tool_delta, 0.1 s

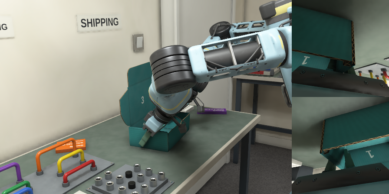R 86 421 1212, -53 81 24, -44 -2 -90, 23. L -21 436 1012, -50 82 26, -46 1 -89, 21. Base. Camera 1265, -1 26 97, 100 4 0

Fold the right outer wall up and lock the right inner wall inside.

R499491502502500500484 L504502506499499500500 B500500500
